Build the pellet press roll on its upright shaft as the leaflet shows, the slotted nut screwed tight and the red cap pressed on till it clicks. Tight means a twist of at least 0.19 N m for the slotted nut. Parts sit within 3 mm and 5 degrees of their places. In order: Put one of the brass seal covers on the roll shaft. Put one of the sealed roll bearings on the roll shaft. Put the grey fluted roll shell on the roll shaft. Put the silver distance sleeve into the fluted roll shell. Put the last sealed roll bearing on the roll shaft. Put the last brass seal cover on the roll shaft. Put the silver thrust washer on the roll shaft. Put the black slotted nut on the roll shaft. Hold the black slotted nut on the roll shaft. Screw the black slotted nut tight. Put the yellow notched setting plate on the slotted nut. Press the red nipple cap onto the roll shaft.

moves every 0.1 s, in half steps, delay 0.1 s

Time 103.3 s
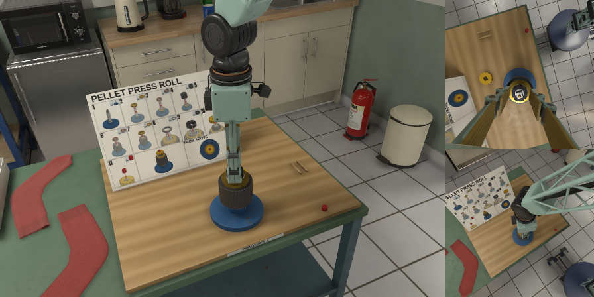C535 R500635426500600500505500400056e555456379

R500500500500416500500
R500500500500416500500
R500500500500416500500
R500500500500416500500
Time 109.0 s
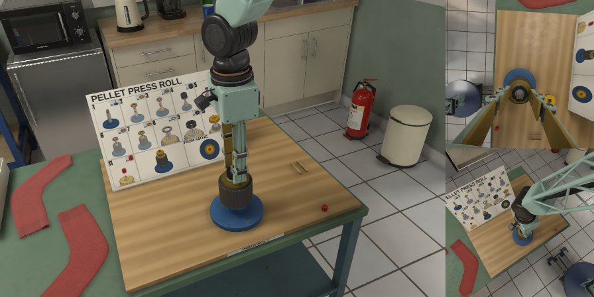C535 R501635426500600500462500593056e555456379

R500500500500416500500
R500500500500416500500
R500500500500416500500
R500500500500418500500
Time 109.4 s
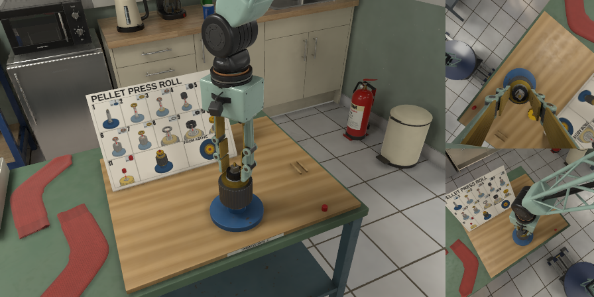C535 R501635426500600500416500554056e555456379

R500500500500418500500
R500500500500418500500
R500502500502416499500
R500500500502416499500
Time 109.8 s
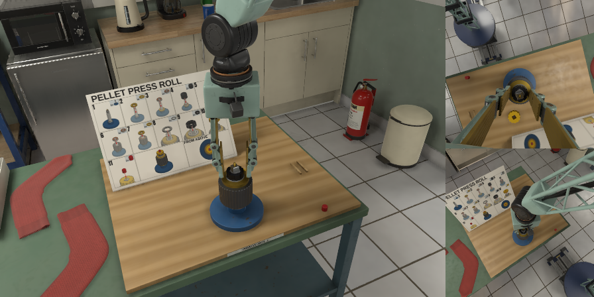C535 R501635426500600500400500496056e555457379

R500500500500416500500
R500500500500416500500
R500500500500418500500
R499500498500418500500
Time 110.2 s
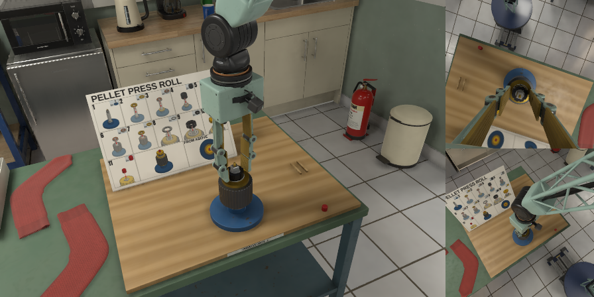C535 R501635426500600500421500439056e555457379

R500500500500416500500
R500500500500416500500
R500500500500418500500
R501500502500416500500
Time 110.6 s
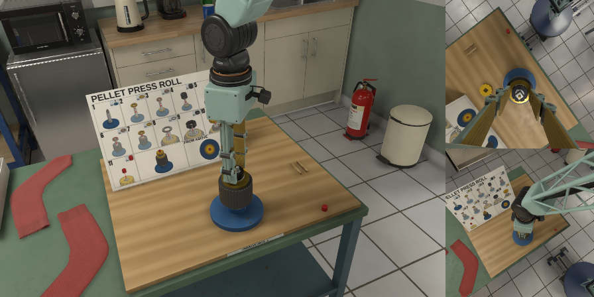C535 R500635426500600500471500404056e555457379

R500500500500416500500
R500500500500416500500
R500500500500418500500
R500500500500416500500
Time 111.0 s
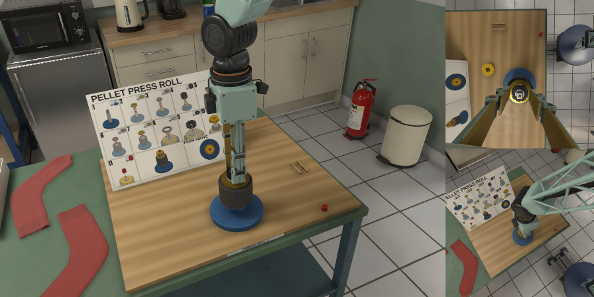C535 R501635426500600500531500405056e555457379

R500500500500416500500
R500500500500416500500
R500500500500428500460
R500500500500458500460
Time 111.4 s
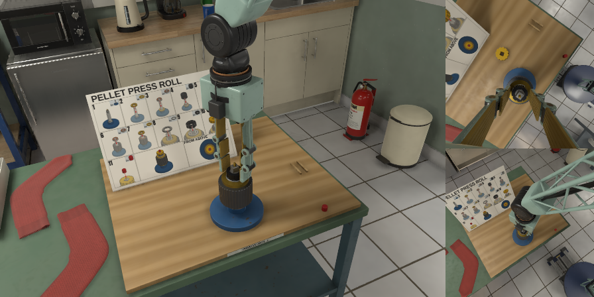C535 R501635426500600500580500440056e554457379

R500500500500486500460
hold
R500500500500500500460
R500500500500502500490
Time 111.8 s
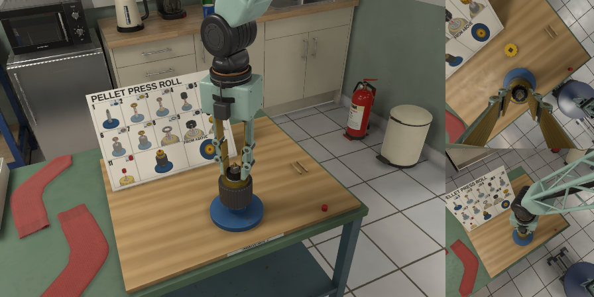C535 R501635426500600500590500457044e554457379

R500500500500512500490
R500500500500540500490
R500500500500568500500
R500500500500582500500
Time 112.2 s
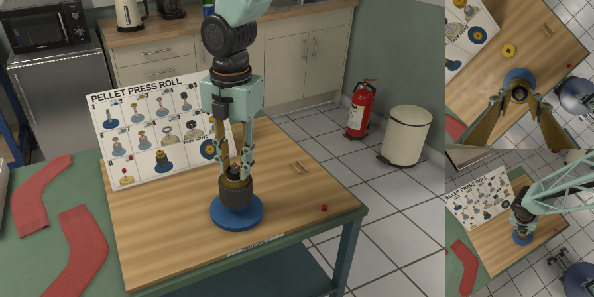C535 R501635426500600500584500446044e554457379

R500500500500586500500
R500500500500584500500
R500500500500582500500
R500500500500584500500
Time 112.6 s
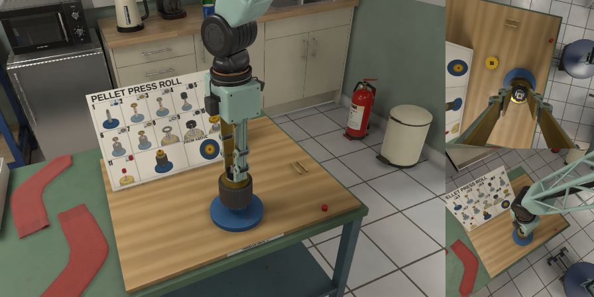C535 R501635426500600500538500407044e555457379

R500500500500584500500
R500500500500584500500
R500500500500584500500
R500500500500584500500
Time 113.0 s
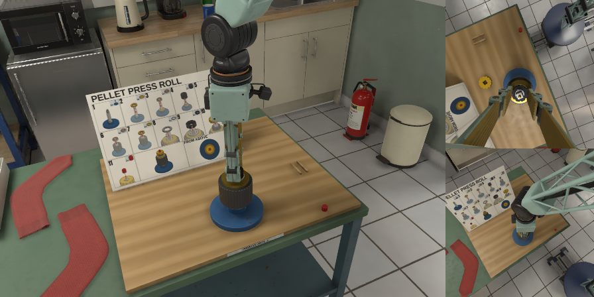C535 R501635426500600500478500403044e555457379

R500500500500584500500
R500500500500584500500
R500500500500582500500
R500500500500582500500
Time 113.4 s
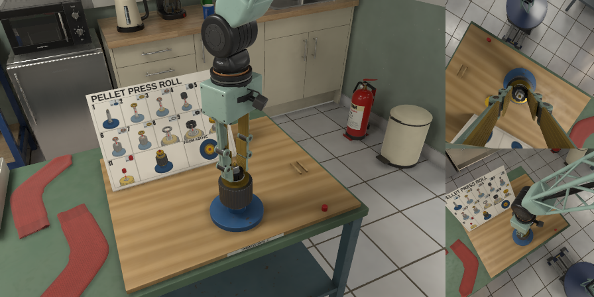C535 R501635426500600500425500433044e555457379

R500500500500584500500
R500500500500584500500
R500500500500584500500
R500500500500584500500
